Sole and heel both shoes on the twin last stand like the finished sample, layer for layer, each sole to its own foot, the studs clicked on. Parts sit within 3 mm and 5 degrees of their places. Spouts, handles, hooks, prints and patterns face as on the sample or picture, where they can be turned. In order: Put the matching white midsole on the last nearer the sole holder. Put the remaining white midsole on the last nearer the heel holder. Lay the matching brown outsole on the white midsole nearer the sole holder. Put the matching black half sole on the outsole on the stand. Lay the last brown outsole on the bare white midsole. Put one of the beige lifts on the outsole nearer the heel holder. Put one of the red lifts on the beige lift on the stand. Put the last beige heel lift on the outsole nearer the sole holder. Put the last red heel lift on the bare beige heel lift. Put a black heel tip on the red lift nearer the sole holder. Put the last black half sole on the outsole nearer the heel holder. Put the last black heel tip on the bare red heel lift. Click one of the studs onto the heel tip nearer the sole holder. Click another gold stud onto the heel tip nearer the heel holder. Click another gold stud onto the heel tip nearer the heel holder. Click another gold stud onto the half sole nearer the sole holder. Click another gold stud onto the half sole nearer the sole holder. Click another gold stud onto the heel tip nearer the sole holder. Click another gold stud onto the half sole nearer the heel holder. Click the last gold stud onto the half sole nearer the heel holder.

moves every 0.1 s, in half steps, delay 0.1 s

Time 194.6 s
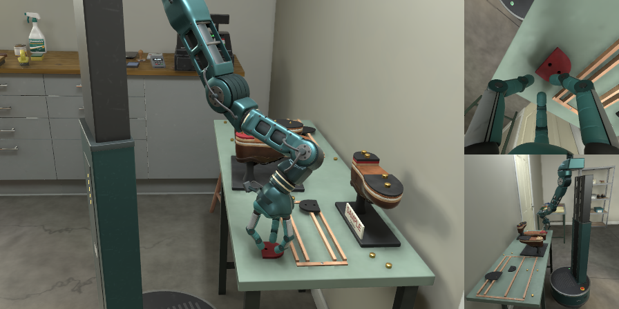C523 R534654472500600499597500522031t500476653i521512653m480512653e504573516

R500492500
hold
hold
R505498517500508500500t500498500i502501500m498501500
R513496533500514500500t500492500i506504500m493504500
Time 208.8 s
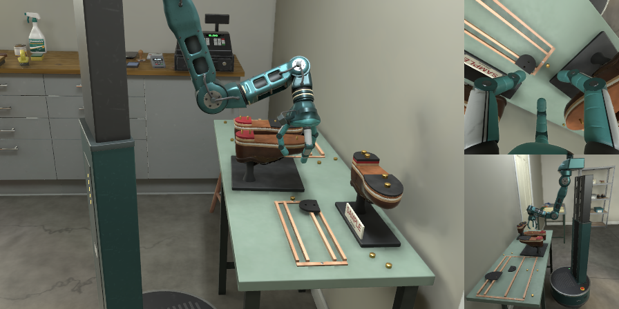C523 R559624542500600500484500599062t500461652i534520652m466519652e493584551

R522552477498538500500
R521556481498538500500
R521556483500538498500
R518556487500538498500
R518556491500536500500
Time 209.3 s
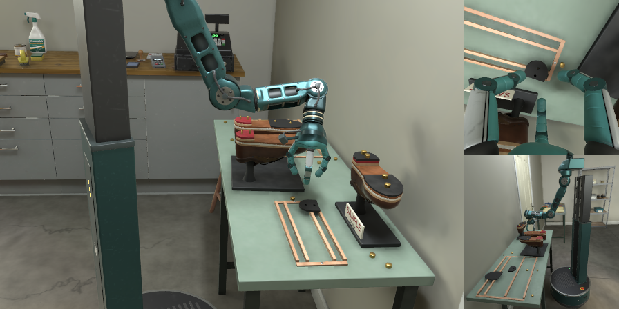C523 R565638536500600500519500598062t500461652i534520652m466519652e502580550

R513546494500528500500
R509532495500518500500
R504516499500510500500
hold
hold
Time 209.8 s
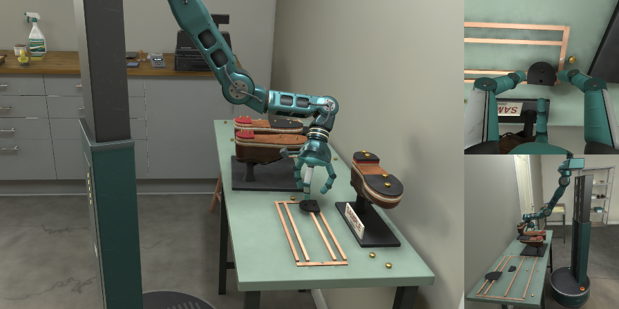C523 R568649535500600500540500592062t500461652i534520652m466519652e511575549

hold
R498512500498498498500
R498524500498496498500
R498534500
R500536500
